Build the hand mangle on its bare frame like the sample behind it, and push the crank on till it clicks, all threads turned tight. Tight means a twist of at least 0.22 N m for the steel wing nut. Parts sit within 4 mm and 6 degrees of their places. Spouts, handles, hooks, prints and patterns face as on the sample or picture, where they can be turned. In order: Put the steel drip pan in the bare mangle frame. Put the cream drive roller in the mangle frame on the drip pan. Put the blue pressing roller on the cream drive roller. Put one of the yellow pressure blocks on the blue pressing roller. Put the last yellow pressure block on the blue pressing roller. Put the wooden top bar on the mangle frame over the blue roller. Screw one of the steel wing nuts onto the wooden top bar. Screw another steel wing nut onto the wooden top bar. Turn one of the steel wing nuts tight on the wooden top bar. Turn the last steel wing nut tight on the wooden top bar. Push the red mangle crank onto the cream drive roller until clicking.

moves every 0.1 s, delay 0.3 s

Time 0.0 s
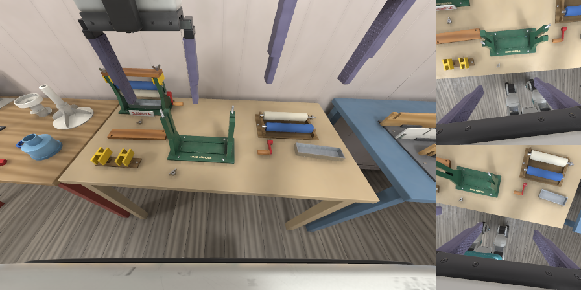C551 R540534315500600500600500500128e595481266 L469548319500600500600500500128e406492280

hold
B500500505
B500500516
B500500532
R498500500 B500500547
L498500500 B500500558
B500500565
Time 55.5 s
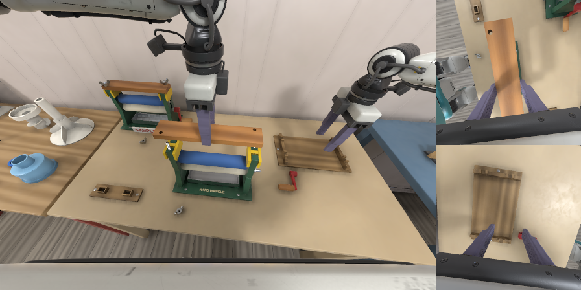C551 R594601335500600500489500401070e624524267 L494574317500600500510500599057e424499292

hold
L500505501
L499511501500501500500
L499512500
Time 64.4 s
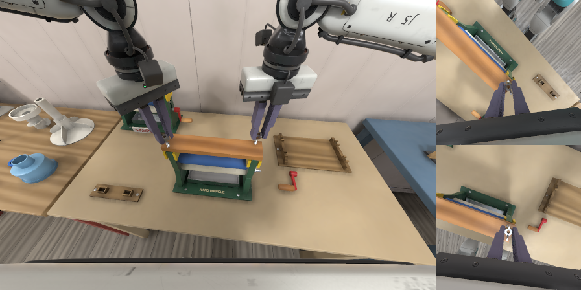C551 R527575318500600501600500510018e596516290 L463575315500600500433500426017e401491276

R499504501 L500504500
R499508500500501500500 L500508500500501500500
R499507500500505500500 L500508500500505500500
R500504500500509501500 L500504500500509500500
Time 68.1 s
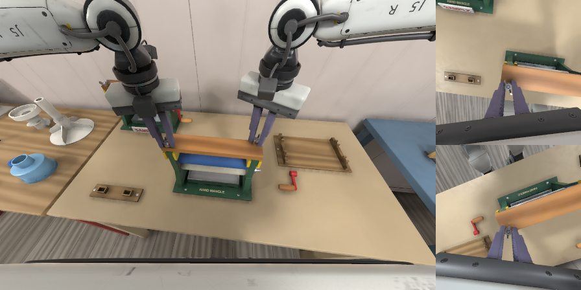C551 R526581318500600500431500573018e592499285 L463581315500600500600500497017e394514285

R498499500500552501528 L499499500500552500528
R498499500500538500500 L500499500500538500500e500502501
R499499500500522500500 L500499500500521500500
R499499500500509501500 L500500500500509500500
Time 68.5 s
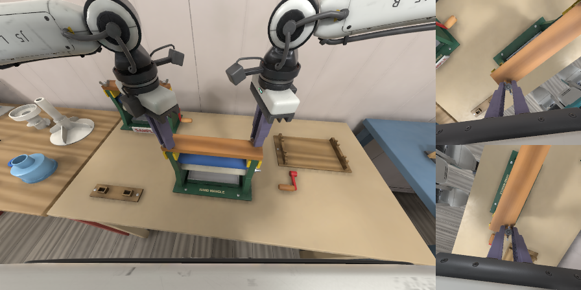C551 R526581318500600500505500600018e590494283 L463581315500600500567500426017e394517286

hold
R500500500500500500500
hold
R500500500
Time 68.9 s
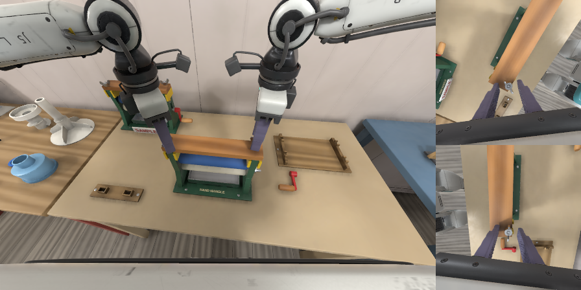C551 R526581318500600500525500597046e590493282 L463581315500600500551500414045e394518286

hold
hold
hold
R500500500500477500500 L500500500500477500500
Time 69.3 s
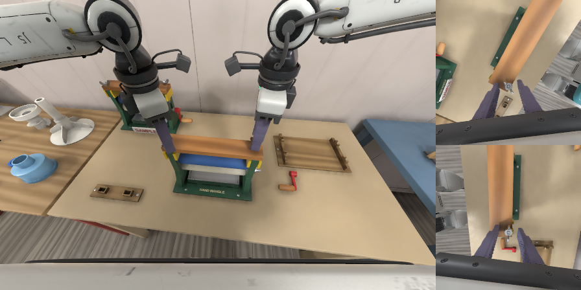C551 R526581318500600500525500597046e589493283 L463581315500600500551500414045e394518286

R500500500500454500500e504509504 L500500500500454500500
R500500500500445500500 L500500500500445500500
R500500500500445500500 L500499500500444500500e500491497
R500500500500445500500 L500500500500445500500
R500500500500444500500 L500500500500445500500
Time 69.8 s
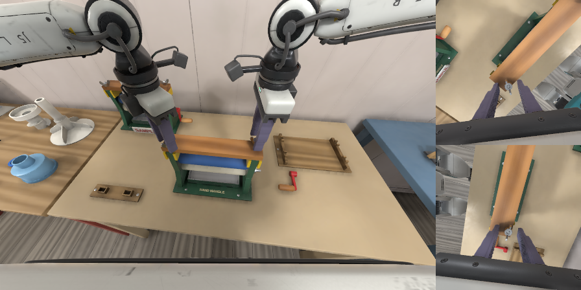C551 R526581318500600500481500598046e591496284 L463581315500600500583500444045e394516286

R500500500500444500500 L500500500500444500500e501491497
R500500500500445500500 L500499500500444500500
R500500500500445500500e503508503 L500500500500445500500
R500500500501445500500 L500500500500445500500
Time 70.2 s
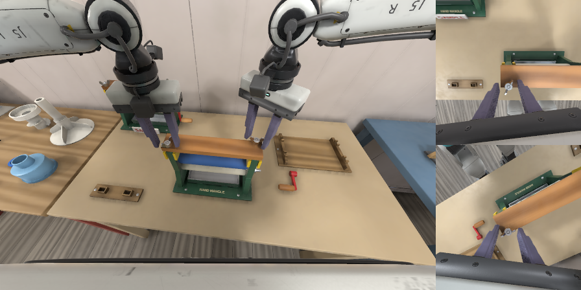C551 R526581318500600500414500551046e593502286 L463581315500600500597500525045e395512285

R500501500500444500500 L500500500500445500500
R500501500500444500500 L500500500500445500500e501490496
R500500500500445500500 L500500500501444500500
R500500500500445500500e502507502 L500500500501444500500
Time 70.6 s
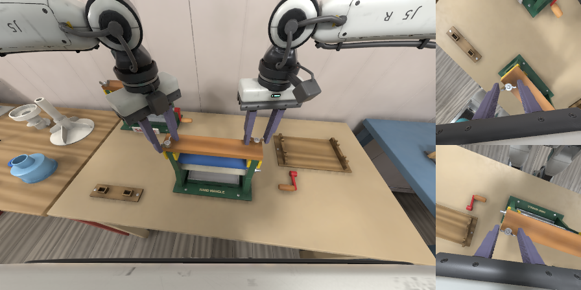C551 R526581318500600501404500471046e595506288 L463581315500600500546500589045e395509284

R500500500500445500500 L500500500500445499500
R500500500500445500500 L500500500500445499500e503489496
R500500500500444500500 L500500500500444500500
R500500500500444500500 L500500500500445500500
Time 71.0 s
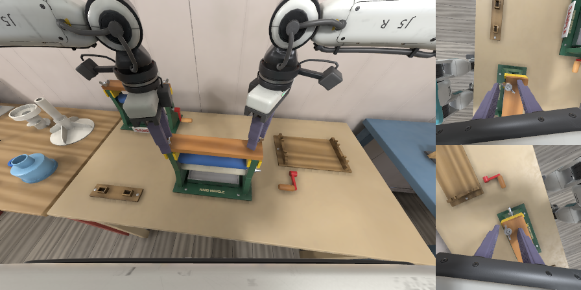C551 R526581318500600500458500409046e596510289 L463581315500600500465500594045e396505282

R500500500500445500500e500506502 L500500500500445500500
R499500500500445500500 L500500500500445500500
R500500500500445500500 L501499500500444500500e506486495
R501500500500444499500 L500500500500444500500
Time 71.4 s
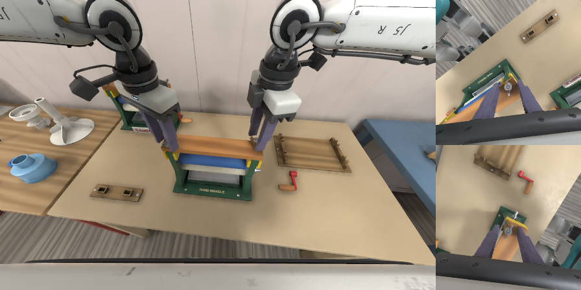C551 R526581318500600501539501408046e596514290 L463581315500600500407500537045e397500281

R500500500500444500500 L500500500500445500500
R499500500500445500500 L500500500500445500500
R500500500500445500500e499504501 L500500500500445500500e509484494
R500500500500444499500 L500500500500445500500
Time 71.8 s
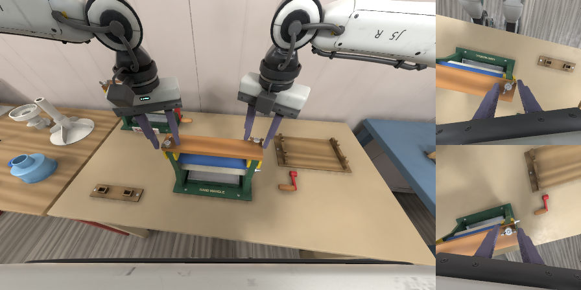C551 R526581318500600500595500468046e597518291 L463581315500600500411500455045e400495279

R500500500500444500500 L500500499500444500500
R500500500500448500460 L500500500500447500460
R501500500500462500460 L500500500500462500460
R500500500500478500460 L500500500500479500460
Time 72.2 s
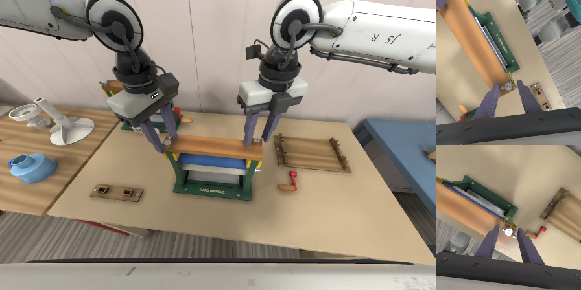C551 R526581318500600500587500549046e596521292 L463581315500600500473500404045e404488276

R499500500500491500500 L499500500499491500467
R500501500500498500473
hold
hold
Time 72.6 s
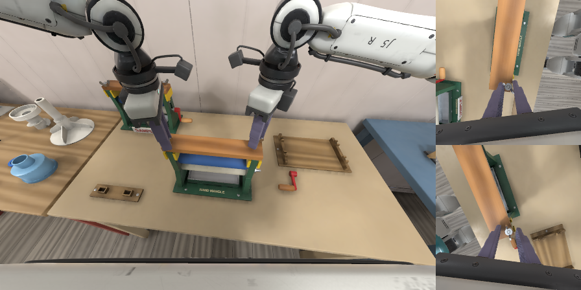C551 R526581318500600500554500584018e596522292 L463581315500600500522500402018e406486275

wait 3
R499501499500523500500e499494499 L500500500500524500500
R499501499500546500500 L500500500500547500500
R499501499500555500500 L499500500500555500500e491513506
R499501499500556500500 L500500500500555500500
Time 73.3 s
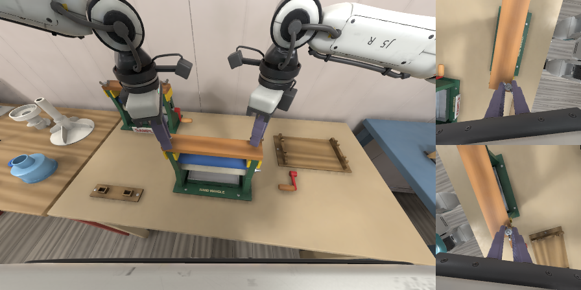C551 R526581318500600500557500582018e596521292 L463581315500600500518500402018e405487275

R499501499500556500500 L500500500500555500500
R499501499500556500500e500492498 L500500500500555500500
R499501499500556500500 L500500500500556500500
R499501499500556500500 L499500500500556500500
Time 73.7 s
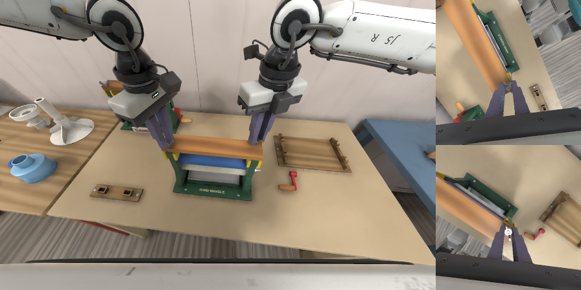C551 R526581318500600500599500515018e596519291 L463581315500600500441500420018e401493278

R499501499500557501500e499492498 L499500500500555500500e495510503
R499501499500557501500 L499500500500555500500
R499501499500556501500 L499500500500556500500
R498501499500556501500 L499500500500556500500
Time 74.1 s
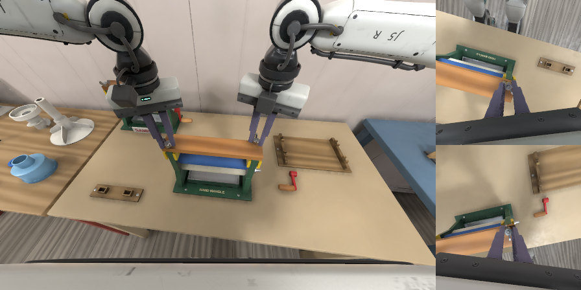C551 R526581318500600501577500437018e596515290 L463581315500600500400500490018e398499280

R498501500500556501500e498490497 L499500500500555500500e497509503
R498501500500556501500 L499500500500555500500
R498501500500556500500 L499500500500556500500
R498501500500557500500 L499500500500556500500e498508503
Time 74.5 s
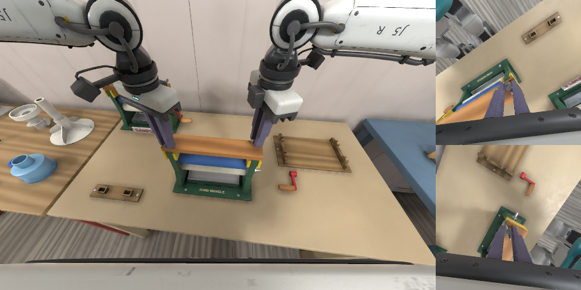C551 R526581318501600500505500400018e596512289 L463581315500600500426500568018e396504282

R498501500501557501500 L499500500500555500500
R499501500501556501500 L499500500500555500500
R499501500500556500500e497489496 L499500500500556500500
R499501500500556500500 L499500500500556500500e500506502
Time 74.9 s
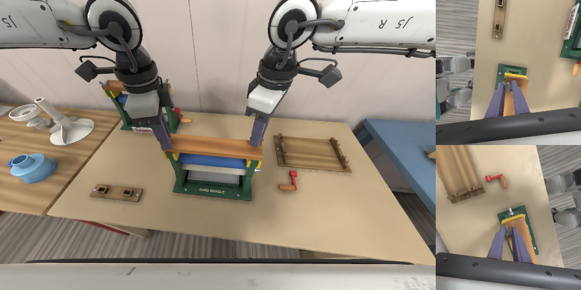C551 R526581318501600500429501430018e595508288 L463581315500600500501500600018e395508283

R499501500500556500500 L499500500500556500500
R499501500500556500500 L499500500500555500500
R499501500500556500500 L499500500500555500500
R499501500500556500500e495487495 L499500500500556500500e499506502
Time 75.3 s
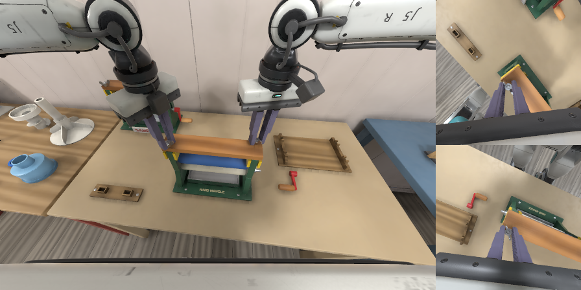C551 R526581318500600500400500506018e594503287 L463581315500600500575500566018e394511285

R499501500500556500500 L499500500500556500500
R499501500500556500500 L499500500500555500500
R499501500500556500500 L499500500500555500500e500504501
R499501500500553500528 L499500500500553500528
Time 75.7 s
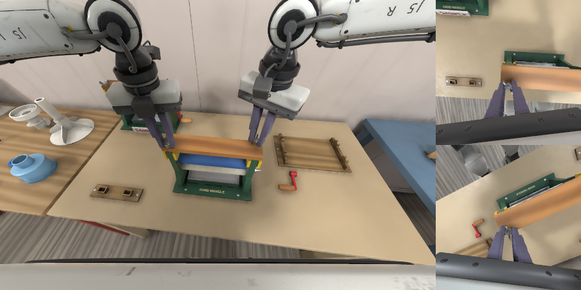C551 R526581318500600500438500579018e592498285 L463581315500600500599500488018e394515286

R499501500500538500500 L499500500500539500500
R499501500500521500500 L499500500500522500500
R499501500500509500500 L500500500500509500500
R500500500
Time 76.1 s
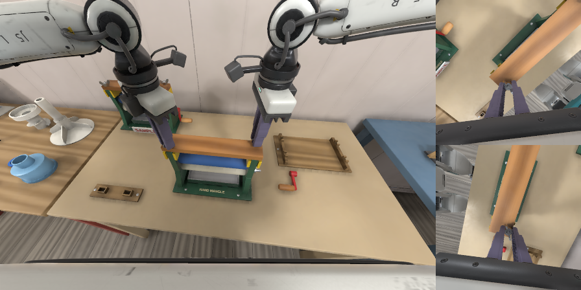C551 R526581318500600500512500599018e590494283 L463581315500600500562500422018e394517286

hold
hold
hold
hold
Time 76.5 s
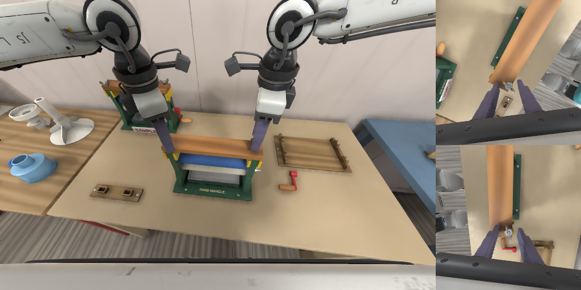C551 R526581318500600500525500597046e589493283 L463581315500600500551500414046e394518286

R500500500500477500500 L501500500500477500500
R500500500500454500500e506509504 L500500500500454500500
R501500500500445500500 L500501500500445500500
R500500500500444500500 L500500500500444500500e501492498
R500500500500445500500 L500500500500445500500
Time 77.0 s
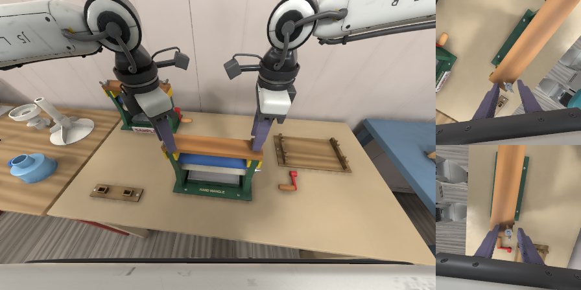C551 R526581318500600500491500600046e591496284 L463581315500600500577500436046e394517286

R500500500500445500500 L500500500500445500500e500491497
R500500500500444500500 L500500500500444500500
R500500500500444500500 L500500500500444500500
R500500500500445500500e503508502 L500500500500445500500e501492498
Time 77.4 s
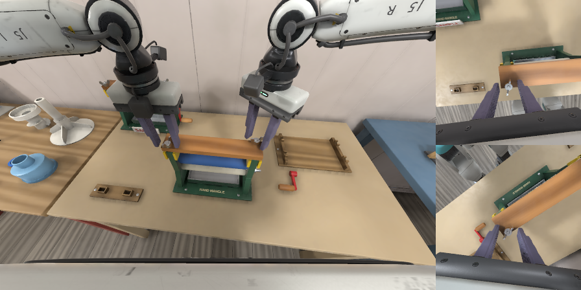C551 R526581318500600500420500560046e593501286 L463581315500600500599500514046e394513285

R500501500500445500500 L500500500500445499500
R500500500500445500500 L500500500500445499500
R500500500500445500500 L500500500500445500500e502490497
R500500501500444500500 L500500500500444500500
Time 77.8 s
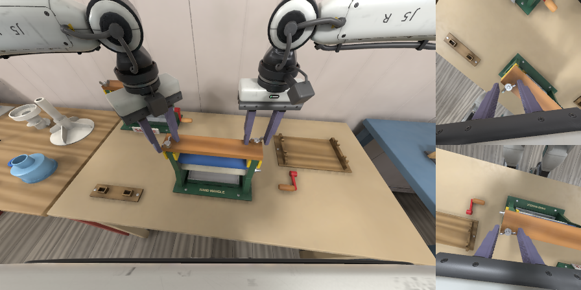C551 R526581318500600500402500481046e594506288 L463581315500600500555500583046e395510284

R500500500500444500500 L500500500500444500500
R500500500500445500500e502507502 L500500500500445500500e503489496
R500500500500445500500 L500500500500445500500
R500500500500445500500 L500499499500444500500
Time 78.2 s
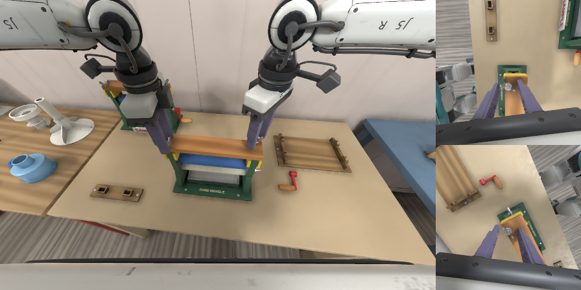C551 R526581318500600500449501414046e595511289 L463581315500600500475500597046e395507283

R500501500500445500500 L500500500500444500500
R500501500500444500500e501506502 L500500500500445500500e505488496
R500500500500444500500 L501500500500445500500
R500500500500445500500 L500500500500445500500
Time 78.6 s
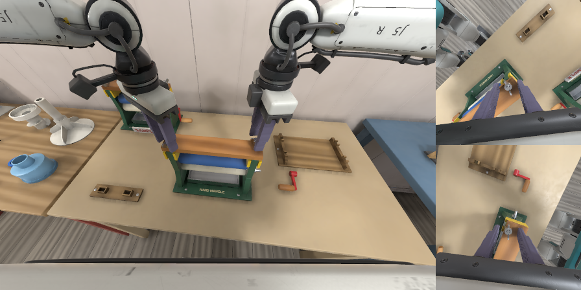C551 R526581318500600501529501404046e596514290 L463581315500600500411500546046e397502281

R500500500500445499500 L500500500500445500500
R500500500500445499500e499505502 L500500500500445500500e507485494
R500500500500444500500 L500500500500444500500
R500500500500444500500 L500500500500444500500
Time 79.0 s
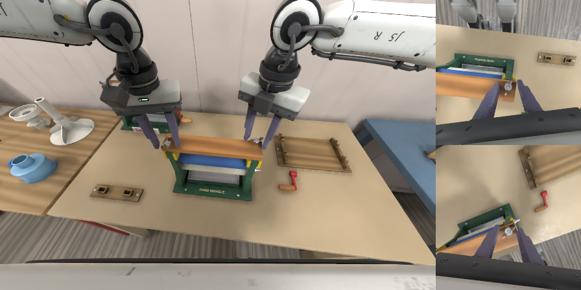C551 R526581318500600501591500458046e597518291 L463581315500600500406500465046e399497280

R500500500500445500500 L500500500500445500500
R500500500500445500500e500504501 L500500500500445500500
R500500500500447500460 L500499500500448500460
R500500500500462499460 L500500500500462500460
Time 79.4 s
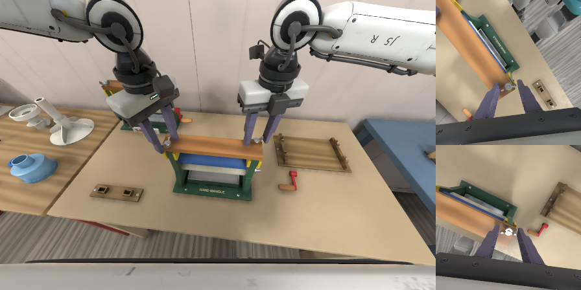C551 R526581318500600500592500539046e597521291 L463581315500600500463500407046e402491277

R500500500500479499460 L500500500499478500460
R500500500500491500500 L500500500500491500464
R500500500500497500460
R500500500500500500480
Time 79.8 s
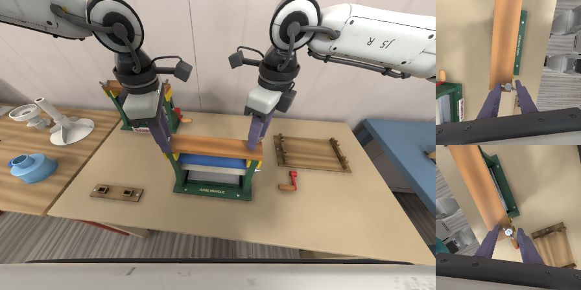C551 R526581318500600500556500583042e596522292 L463581315500600500520500402018e405487275

hold
hold
hold
R499500499500523500500 L500500500500523500500
R499500499500546500500e501493498 L500500500500546500500e493510505
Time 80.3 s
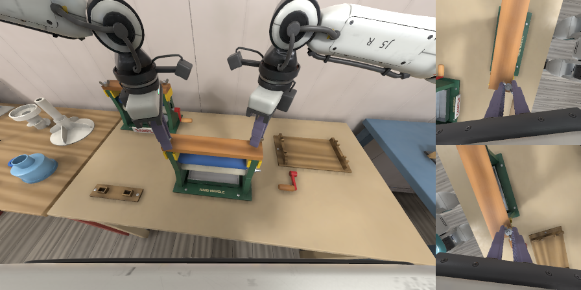C551 R526581318500600500554500584018e596522292 L463581315500600500522500403018e405487275

R499500499500555500500 L500500500500555500500
R499500499500556500500 L500500500500556500500
R499500499500556500500 L500500500500555500500
R499500499500555500500e500492498 L500500500500555500500
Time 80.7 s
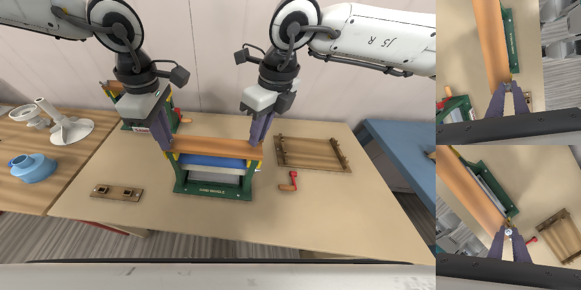C551 R526581318500600500590500544018e596520292 L463581315500600500468500405018e402491277

R499500499500555500500 L500500500500556500500
R499500499500556500500 L500500500500556500500e496510504
R499500499500556500500 L499500500500555500500
R499500499500556500500 L499500500500555500500
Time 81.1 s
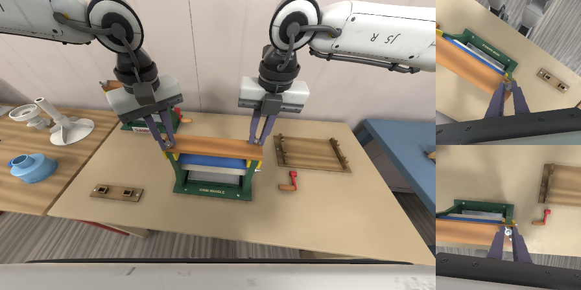C551 R526581318500600500593500463018e596517291 L463581315500600500408500460018e399497280

R499500500500556500500e499490497 L499500500500556500500
R499500500500555500500 L499500500500556500500
R499500500501555500500 L499500500500555500500e497508503
R499500500501556500500 L499500500500555500500
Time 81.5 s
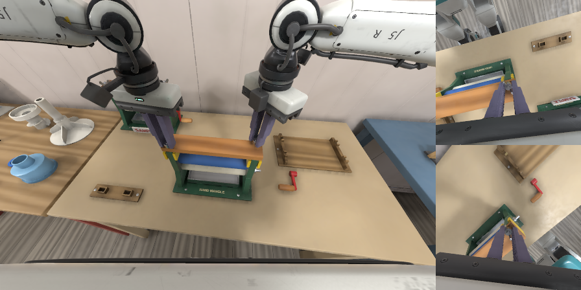C551 R526581318500600500534500406018e596514290 L463581315500600500409500542018e397502281

R499500500500556500500 L499500500500556500500
R499500500500555500500 L499500500500556500500e497509502
R499500500500555500500e497489497 L499500500500555500500
R499500500500556500500 L499500500500555500500
